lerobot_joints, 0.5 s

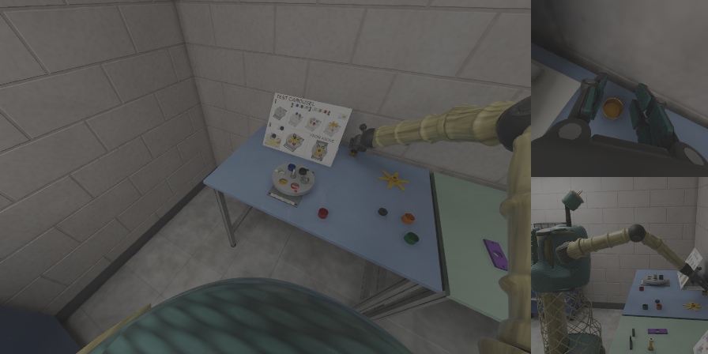R joints 110 15 29 71 58 19 95, 1087 -169 871, 76 4 -65, 5 -100 0, 48. Torso joints 616. Camera 127 27 1466, 66 24 -71, 34 -94 0
{"j1.pos": 110.0, "j2.pos": 14.7, "j3.pos": 28.8, "j4.pos": 71.5, "j5.pos": 58.0, "j6.pos": 18.8, "j7.pos": 95.0, "grip.pos": 43, "t1.pos": 616.2}

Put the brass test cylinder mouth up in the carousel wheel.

{"j1.pos": 107.4, "j2.pos": 15.4, "j3.pos": 30.5, "j4.pos": 70.6, "j5.pos": 54.2, "j6.pos": 19.7, "j7.pos": 96.9, "grip.pos": 48, "t1.pos": 616.2}
